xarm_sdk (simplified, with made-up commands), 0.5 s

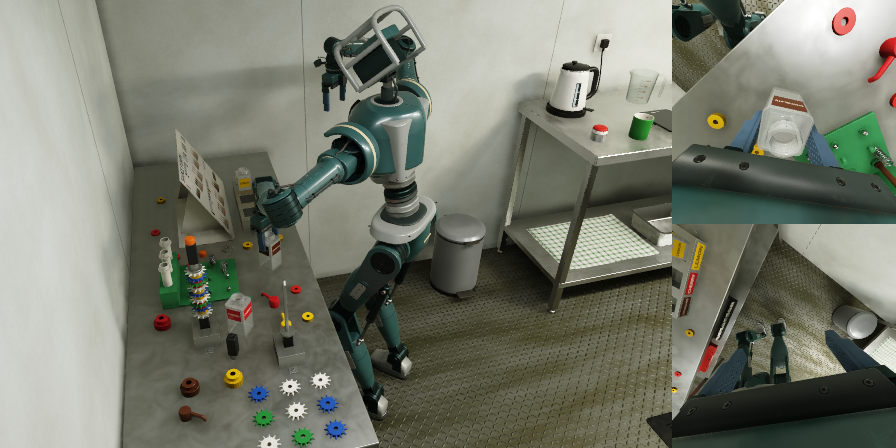R 345 -233 353, 0 0 -100, 0 -100 0, 110. L 265 340 92, 0 0 -100, 7 100 0, 56. Base. Camera -648 1525 1157, 41 -72 -56, -87 -49 0
right.set_servo_cartesian([345.2, -233.2, 352.6, 180.0, 0.0, 0.0])
right.set_gripper_position(850)
left.set_servo_cartesian([265.4, 340.0, 92.3, -179.9, -0.1, 175.9])
left.set_gripper_position(432)
base.move(0.0, 0.0, 0.0)

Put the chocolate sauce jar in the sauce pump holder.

left.set_servo_cartesian([267.8, 337.7, 114.9, -179.9, -0.2, 175.4])
left.set_gripper_position(368)
